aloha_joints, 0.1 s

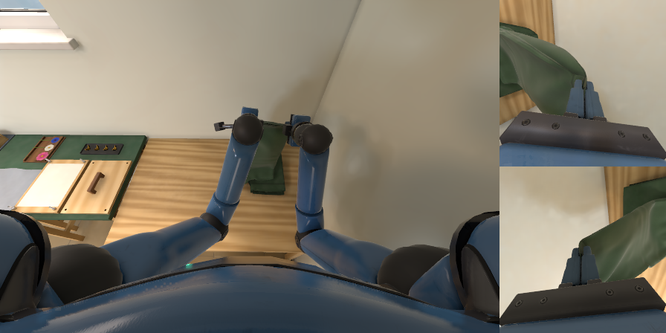R joints -9 15 135 -3 -96 -81, 576 -145 1291, 81 8 -58, -59 6 -81, 6. L joints -32 25 122 -26 -97 -80, 590 5 1305, 81 0 -59, 59 -13 80, 6. Torso joints 842. Base. Head 0 57. Camera 100 0 1755, 54 0 -84, 0 -100 0
[-0.567, 0.433, 2.126, -0.449, -1.691, -1.399, 0.07, -0.164, 0.256, 2.359, -0.049, -1.667, -1.415, 0.07, 0.842, 0.000, 0.000, 0.000, 0.002, 1.001]

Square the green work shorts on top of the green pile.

[-0.550, 0.422, 2.078, -0.431, -1.641, -1.382, 0.04, -0.158, 0.249, 2.303, -0.048, -1.614, -1.422, 0.04, 0.842, 0.000, 0.000, 0.000, 0.003, 1.001]
